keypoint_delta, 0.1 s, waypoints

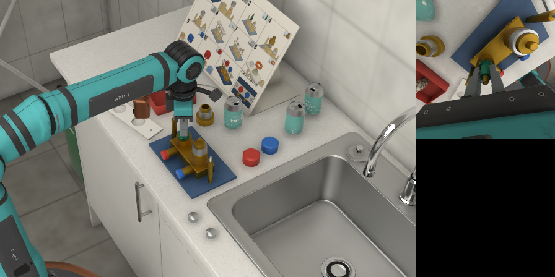R -45 1240 1282, 0 100 1, 4 1 -100, 19. Camera 1335, 1 71 71, 100 -2 0

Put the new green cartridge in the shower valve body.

R500502501499501517501500479
